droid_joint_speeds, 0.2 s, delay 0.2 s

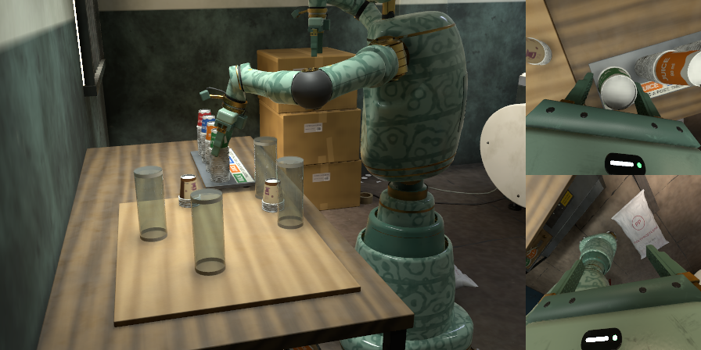R joints 146 63 -103 126 -100 125 -159, 350 -263 327, 0 0 -100, 0 -100 0, 110. L joints 86 66 -80 112 95 -90 75, 525 331 115, 34 0 -94, 1 -100 0, 69. Torso joints 274. Base. Camera 22 1720 519, 25 -92 -31, -97 -26 -2

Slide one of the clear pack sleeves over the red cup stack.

[0.00, -0.01, 0.00, 0.00, 0.00, 0.00, 0.00, 0.00, 0.43, 0.06, 0.15, -0.03, 0.56, -0.55, 0.18, 0.37, 0.000, 0.000, 0.000, 0.00]
